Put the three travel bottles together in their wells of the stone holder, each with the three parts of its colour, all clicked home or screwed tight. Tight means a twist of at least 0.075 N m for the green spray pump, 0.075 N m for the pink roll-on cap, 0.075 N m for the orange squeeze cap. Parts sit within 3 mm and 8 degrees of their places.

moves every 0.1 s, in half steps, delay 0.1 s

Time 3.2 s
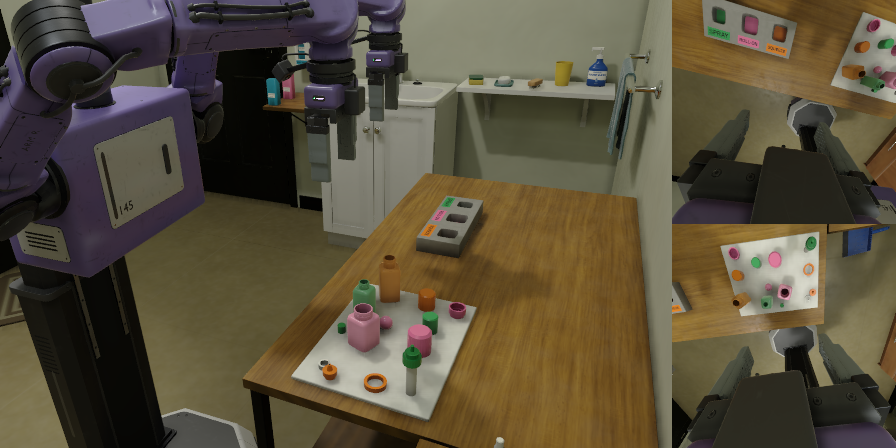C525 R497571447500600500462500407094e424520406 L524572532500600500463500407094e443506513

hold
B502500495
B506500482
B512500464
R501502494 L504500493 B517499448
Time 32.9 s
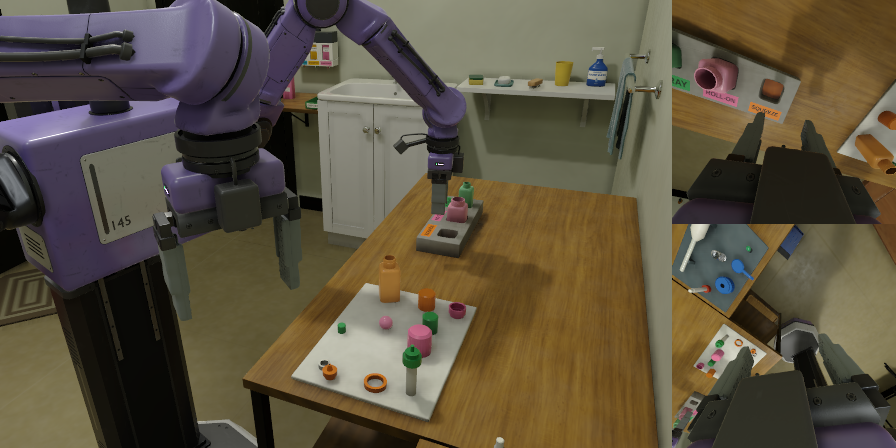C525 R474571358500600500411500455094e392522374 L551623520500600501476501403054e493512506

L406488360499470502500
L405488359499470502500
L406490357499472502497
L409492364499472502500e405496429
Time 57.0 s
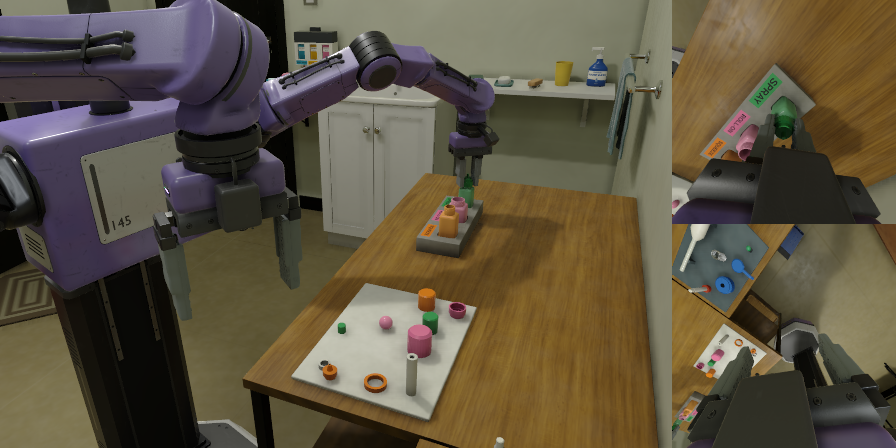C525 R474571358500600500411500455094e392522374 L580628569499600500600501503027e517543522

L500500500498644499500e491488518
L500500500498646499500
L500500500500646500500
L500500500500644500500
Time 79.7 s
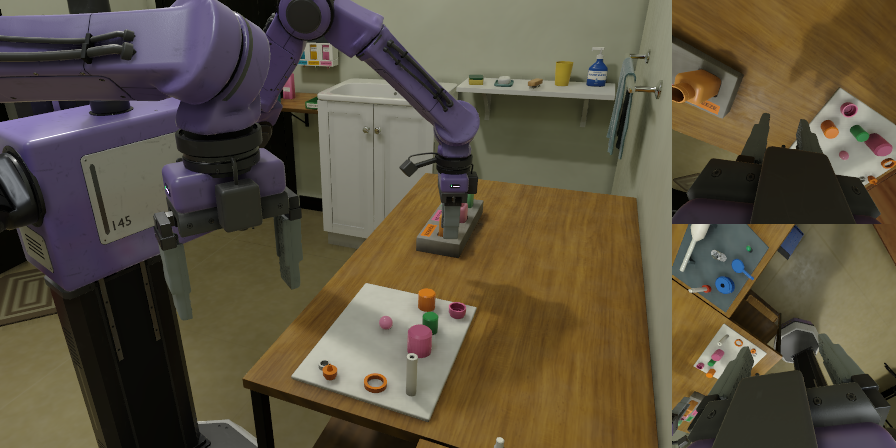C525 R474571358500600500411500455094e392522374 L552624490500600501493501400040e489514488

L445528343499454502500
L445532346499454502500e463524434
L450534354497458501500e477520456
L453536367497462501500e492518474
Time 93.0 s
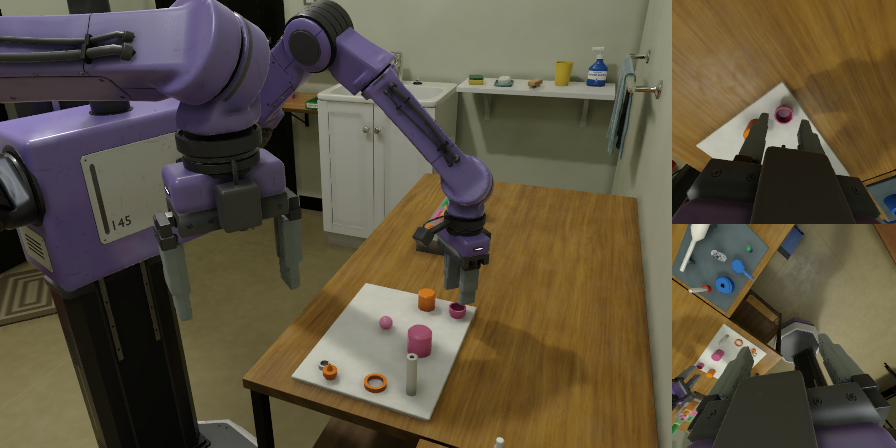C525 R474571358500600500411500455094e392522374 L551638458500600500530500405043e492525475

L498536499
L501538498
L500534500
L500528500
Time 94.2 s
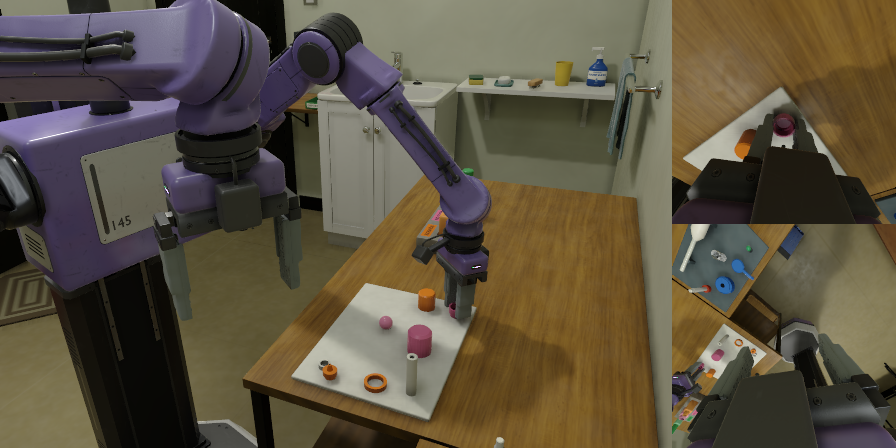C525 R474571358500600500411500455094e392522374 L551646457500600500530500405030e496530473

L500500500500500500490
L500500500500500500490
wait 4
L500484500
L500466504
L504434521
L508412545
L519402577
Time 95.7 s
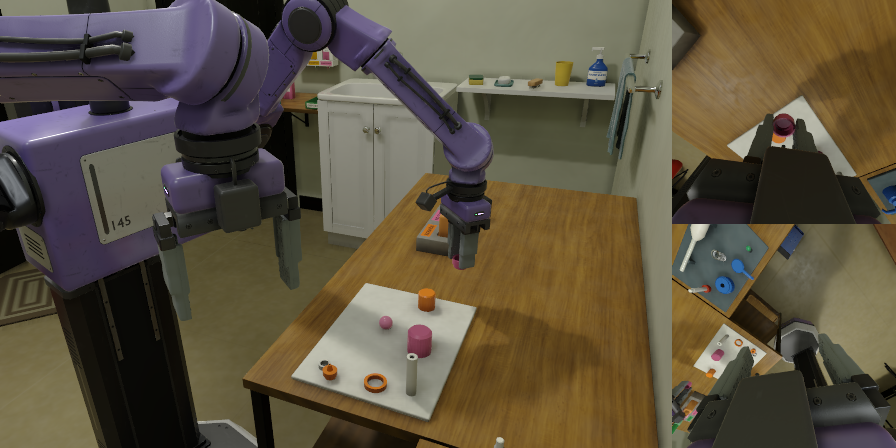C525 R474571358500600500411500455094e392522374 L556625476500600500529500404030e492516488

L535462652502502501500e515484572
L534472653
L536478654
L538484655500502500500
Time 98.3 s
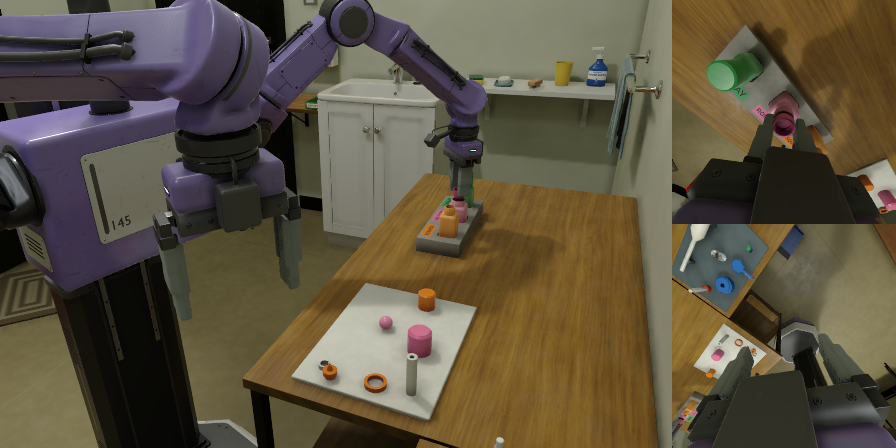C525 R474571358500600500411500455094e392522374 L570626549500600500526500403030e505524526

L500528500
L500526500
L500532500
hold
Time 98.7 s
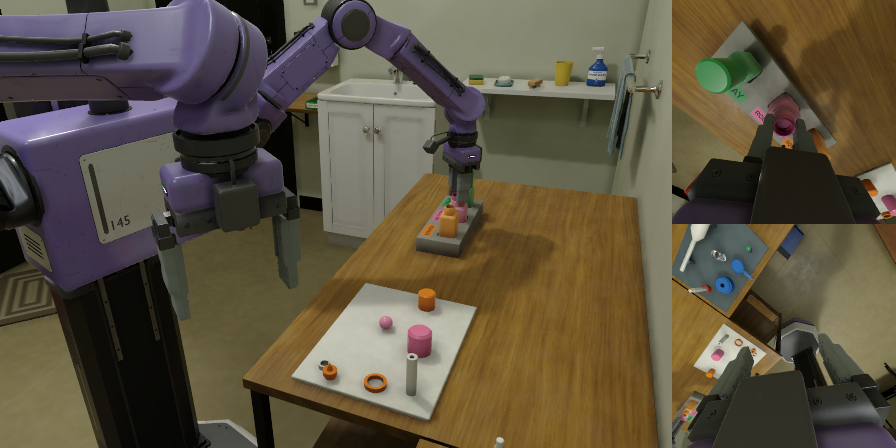C525 R474571358500600500411500455094e392522374 L570628549501600500526500403030e506525526

hold
hold
L499530502
hold
hold
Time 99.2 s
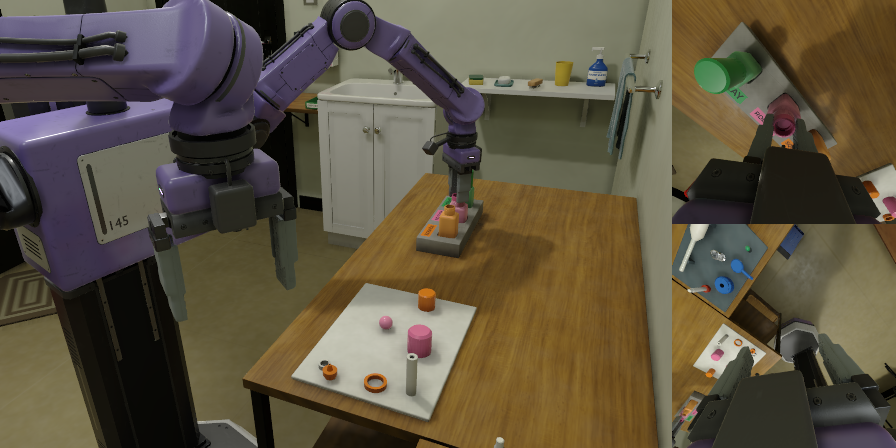C525 R473571358500600500411500455094e392522374 L570629549501600501526500403030e506525526

L499520502
L499510502
L499500502
L500490500
hold
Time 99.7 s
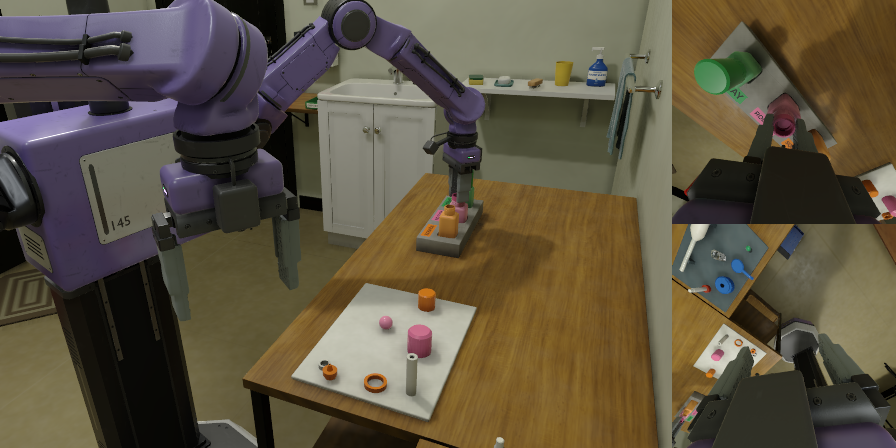C525 R474571358500600500411500455094e392522374 L570629549501600500526500403030e506525526

L498490499
hold
hold
hold
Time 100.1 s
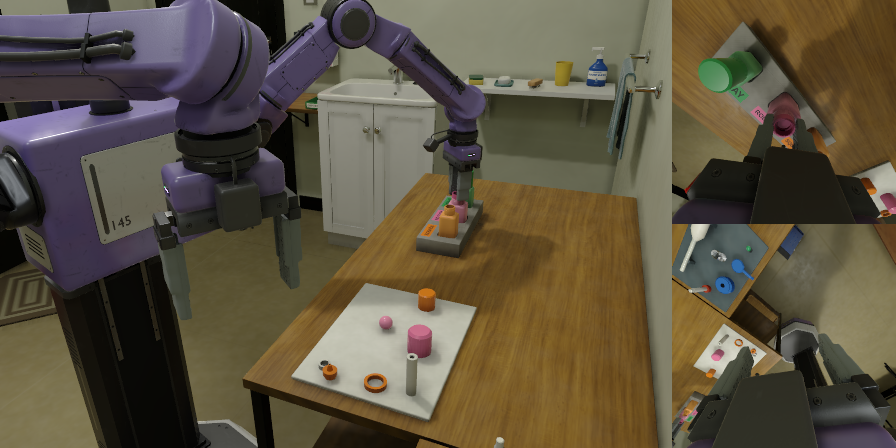C525 R474571358500600500411500455094e392522374 L570627549500600500526500403030e505524526

hold
L500504500
L500508500
hold
L500506500
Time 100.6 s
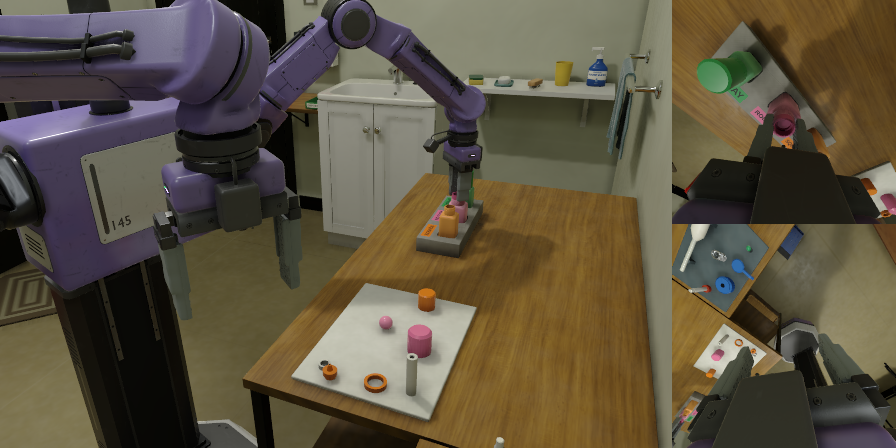C525 R474571358500600500411500455094e392522374 L570628549500600500526500403030e506524526

hold
hold
hold
L499500502500500500511
hold
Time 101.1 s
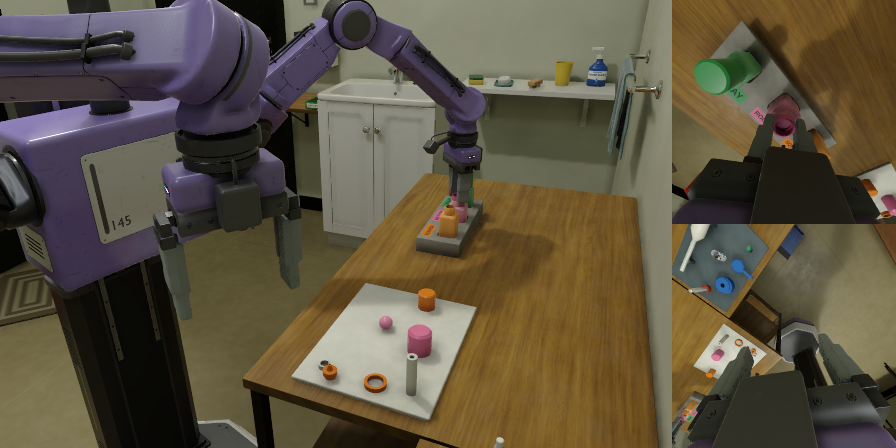C525 R474571358500600500411500455094e392522374 L570629549500600500526500403030e506524526

hold
hold
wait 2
L500484500
L498468496
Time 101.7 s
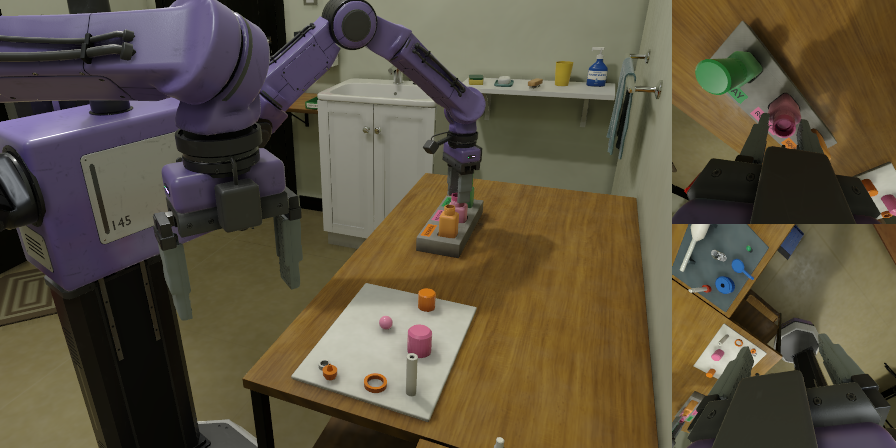C525 R474571358500600500411500455094e392522374 L570629549500600500526500403041e506524526

L491456480
L479454457
L458462422
L443468389
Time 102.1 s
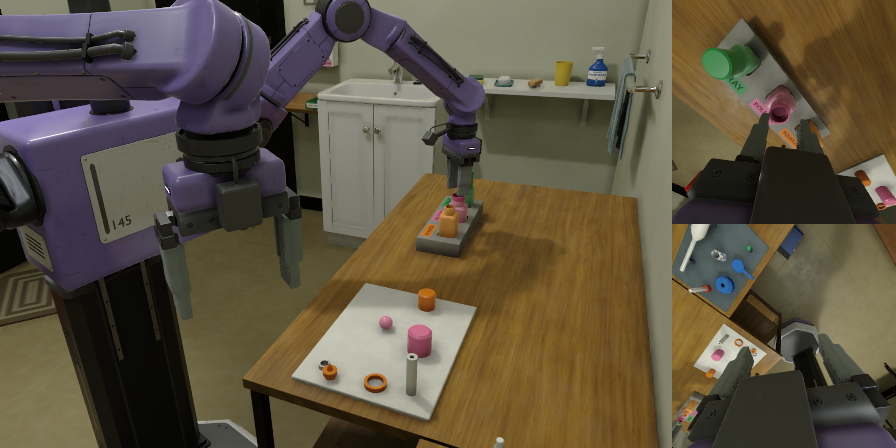C525 R474571359500600500411500455094e392522374 L567621544500600500526500403041e501519522

L428478366
L423486356499500502496
L421492352
L419498351
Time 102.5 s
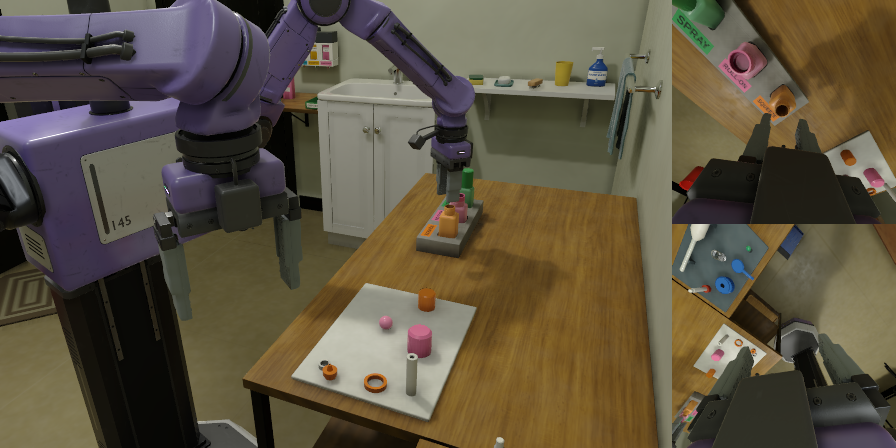C525 R474571358500600500411500455094e392522374 L557618524500600500526500403037e494512512

L419502351
L419506351
L420510350
L420514350
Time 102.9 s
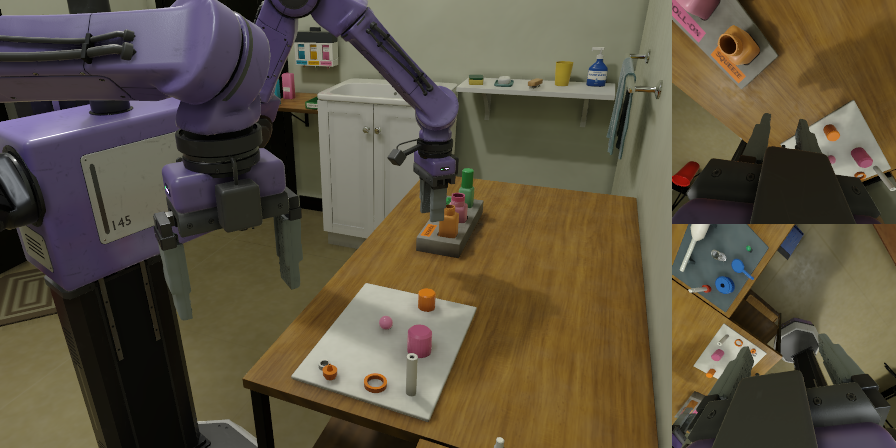C525 R474571358500600500411500455094e392522374 L542619497500600500526500403037e481506496

L421518352499502502500
L421524352e446508426
L422530353
L423540356
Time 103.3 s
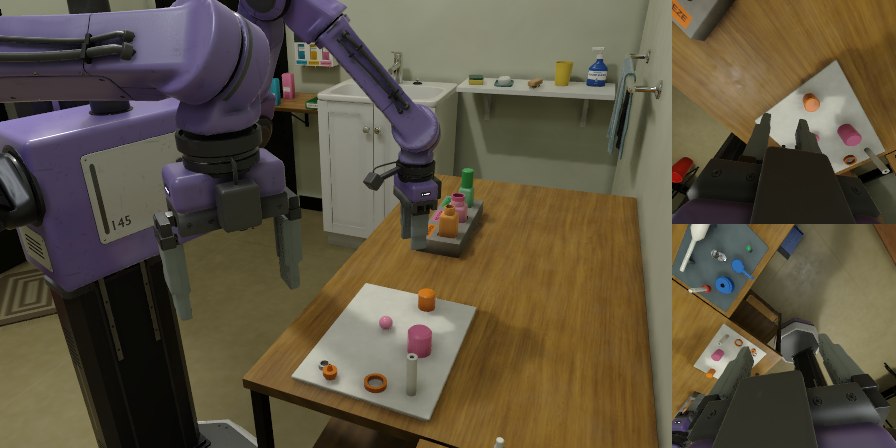C525 R474571359500600500411500455094e392522374 L531621476500600501525501403037e474507487

L428552364e484526444
L435564379e506528455
L454564414e525526470
L472556446e531524479
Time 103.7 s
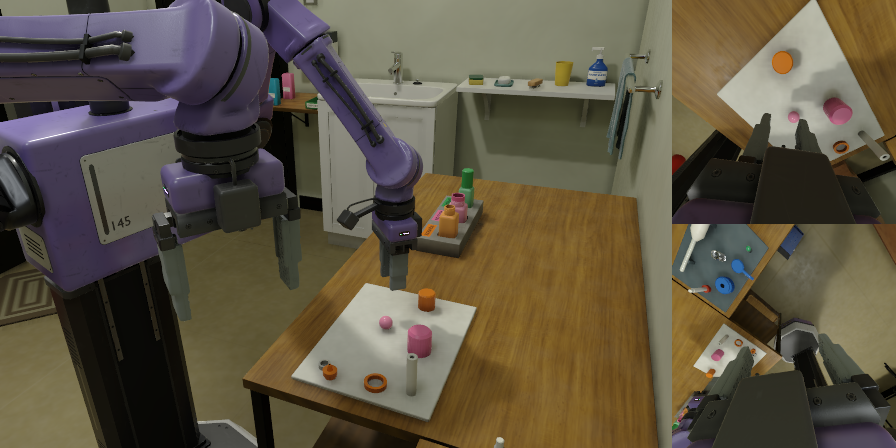C525 R474571358500600500411500455094e392522374 L520630454500600501525501403037e470511477

L488536474e525516489
Le514508497
hold
hold
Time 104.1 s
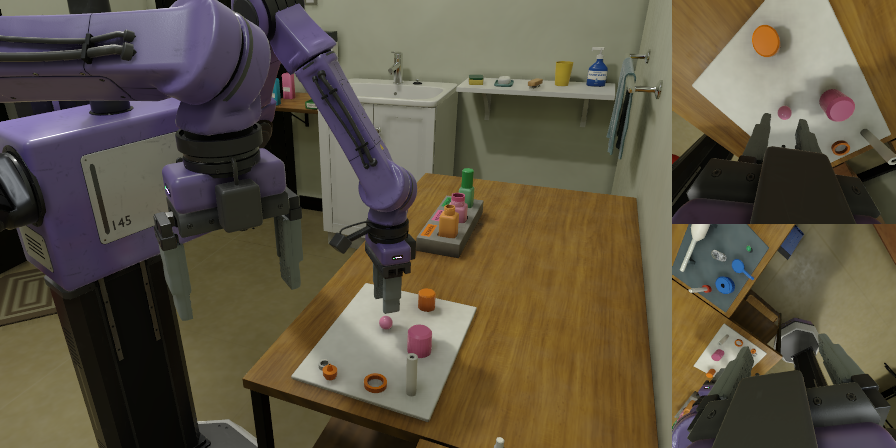C525 R474571358500600500411500455094e392522374 L518636450500600500525500403037e473514474

hold
hold
L500502500
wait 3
L500514500
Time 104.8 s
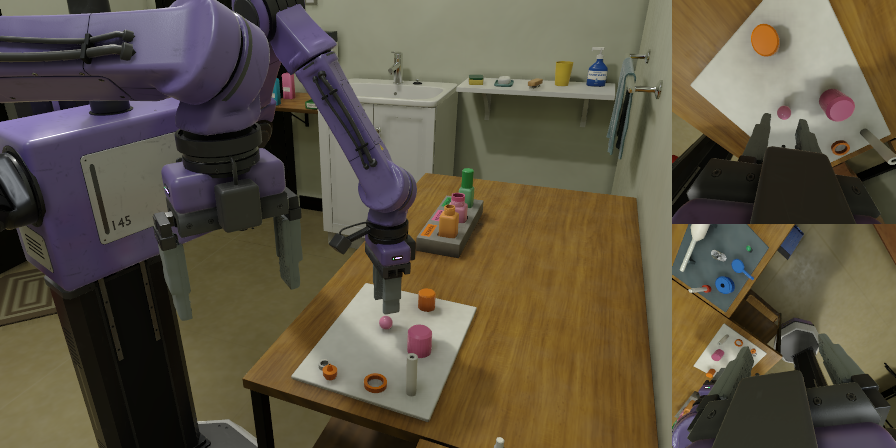C525 R474571358500600500411500455094e392522374 L518636449500600500525500403037e474514474

L498528499
L498542499
L498546499
L500540500
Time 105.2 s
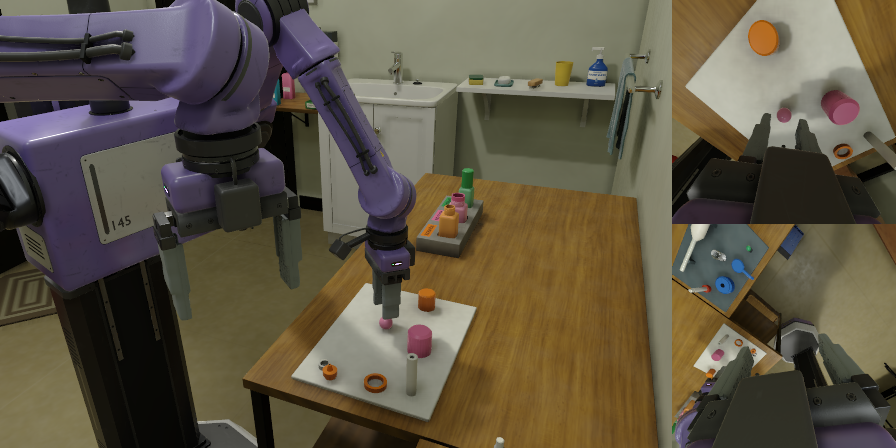C525 R474571358500600500411500455094e392522374 L517640449500600500525500403037e476516472

L500530500
L500518500
hold
hold
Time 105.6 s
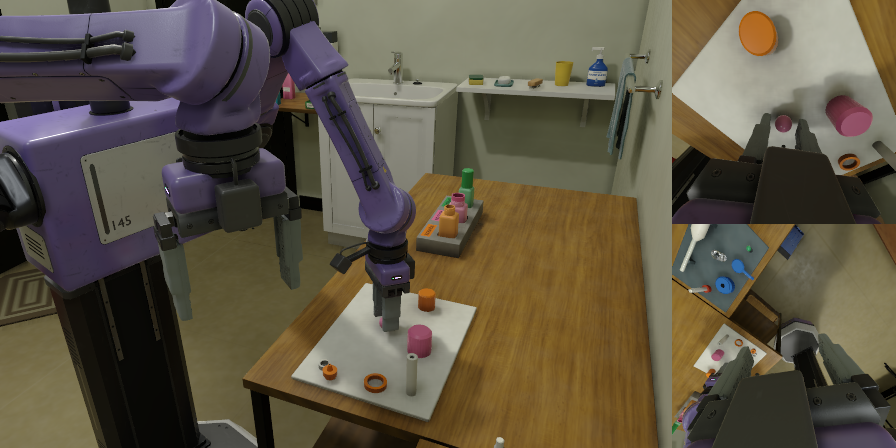C525 R474571358500600500411500455094e392522374 L517645449499600500525500403037e479519470

hold
L500500500500500500484
hold
hold
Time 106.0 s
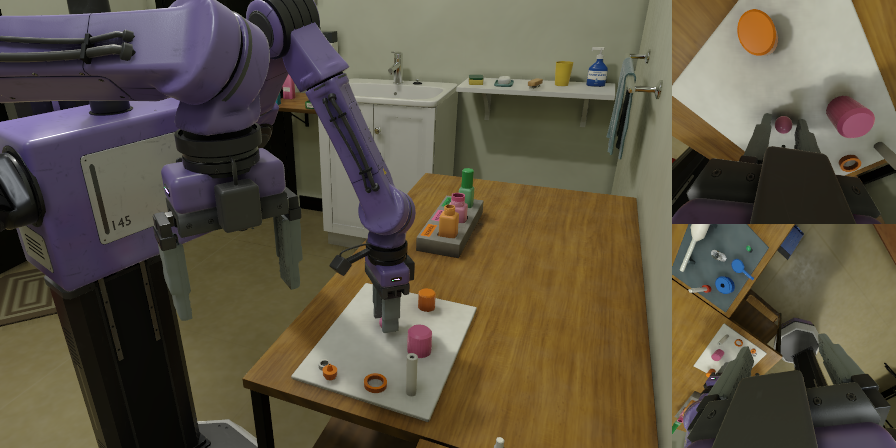C525 R474571358500600500411500455094e392522374 L517646449499600500525500403024e479519470

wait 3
L499484502
L503466507
L514438527
L528420554
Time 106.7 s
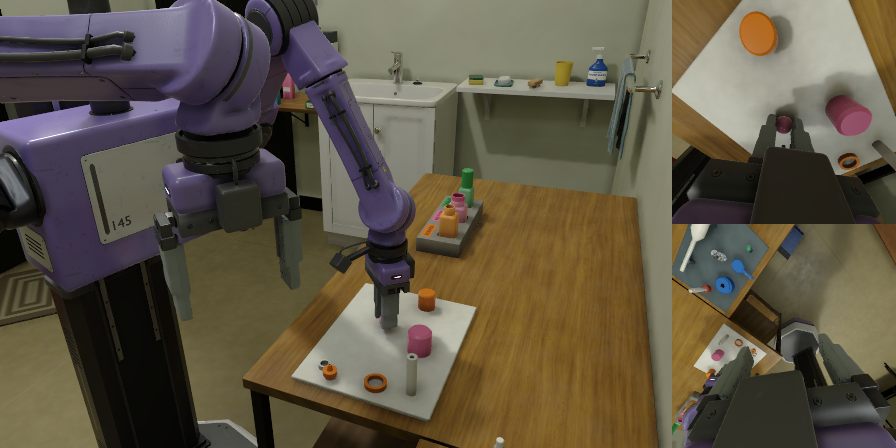C525 R474571358500600500411500455094e392522374 L518643450500600500525500403024e477516472

L546416586
L560424610
L568440627
L573452635502502501500
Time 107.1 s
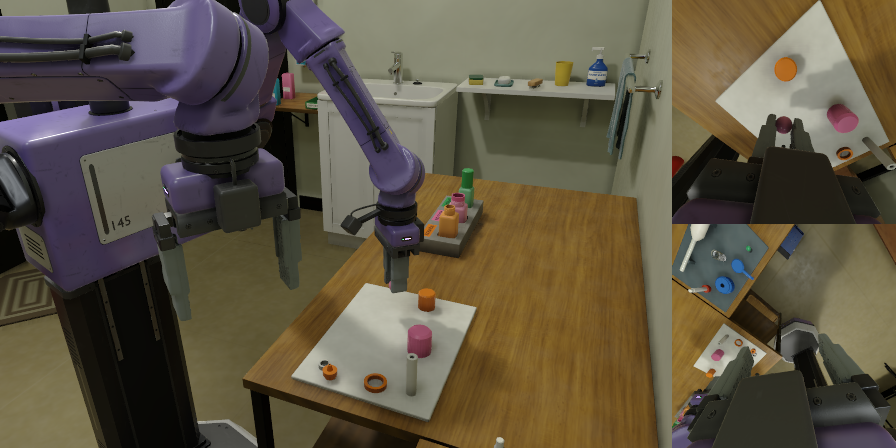C525 R474571358500600500411500455094e392522374 L525629463500600499525499403024e477509485

L573462639
L575466640
L575472643
L577476644
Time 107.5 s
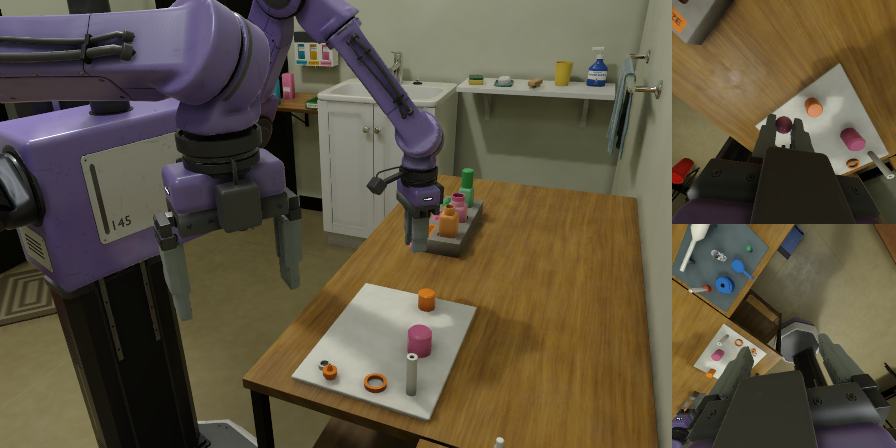C525 R474571358500600500411500455094e392522374 L536623483499600499524499403024e480507495

L579480645
L580482643
L580484643501502498500
L579488645
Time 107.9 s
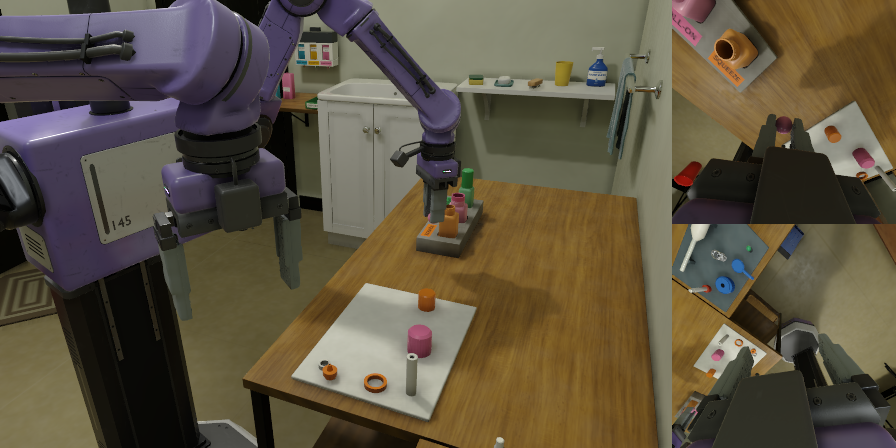C525 R474571358500600500411500455094e392522374 L548620506499600499524499403024e487508507

L579490645
L578494647
L575496640
L569498630
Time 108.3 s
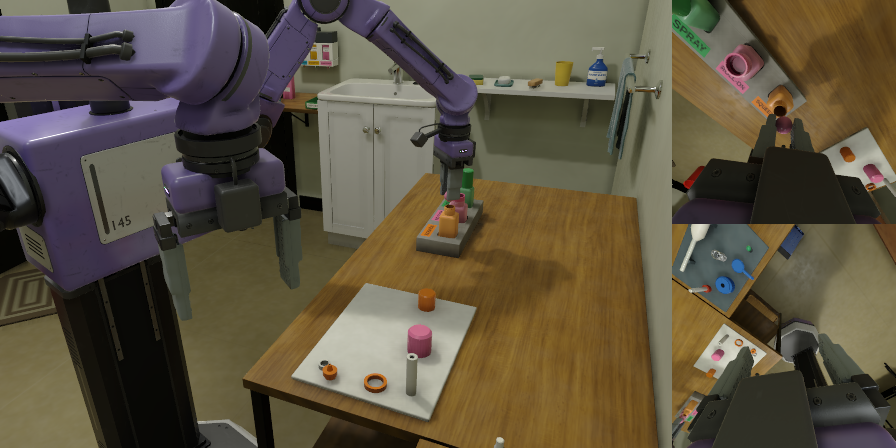C525 R474571358500600500411500455094e392522374 L561618530499600499523499403024e495513520

L555500603
L540502573
L523502539
L510502518
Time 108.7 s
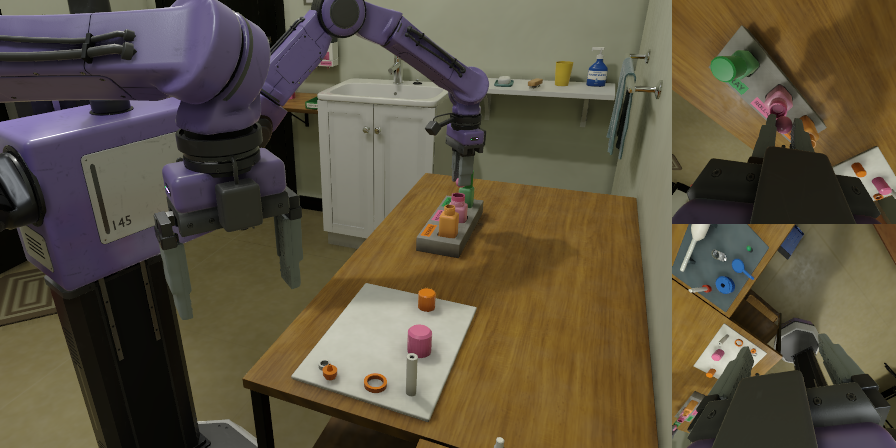C525 R474571359500600500411500455094e392522374 L571618548499600499523499403024e501520529

hold
hold
hold
hold
hold
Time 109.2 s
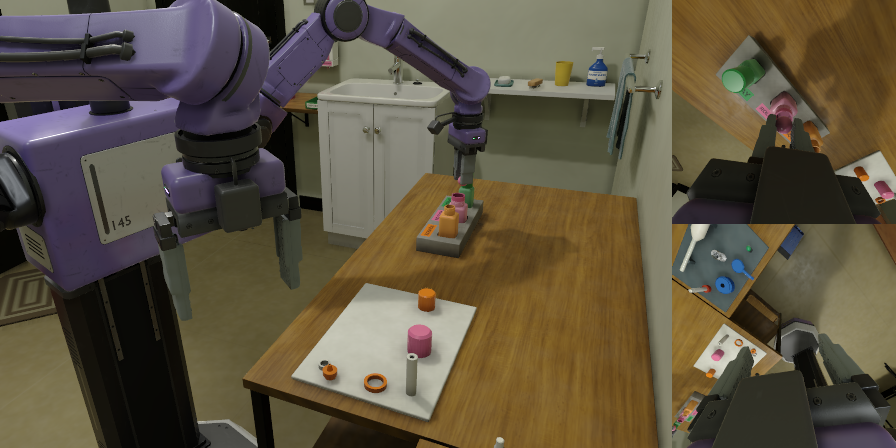C525 R474571359500600500411500455094e392522374 L572618550500600500523500403024e502522530

L493506496
L487514495
L485522494
L486526496
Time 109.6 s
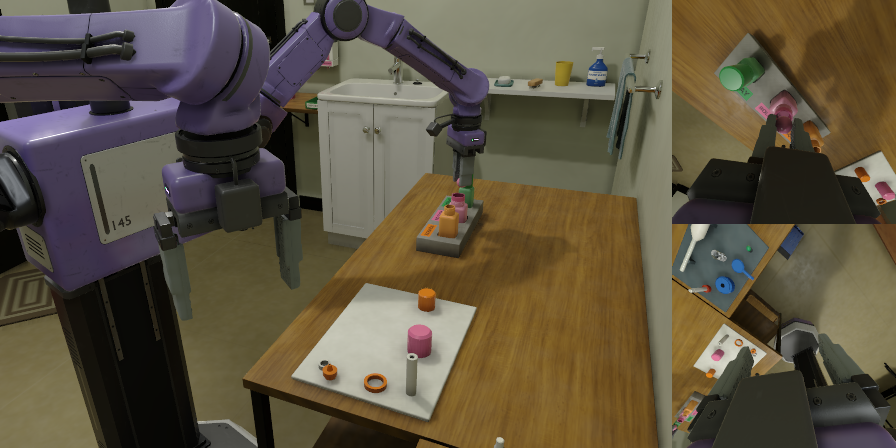C525 R474571358500600500411500455094e392522374 L571620549500600500523500403024e502521530

L492526498
L496526500
L498524499
L500522500
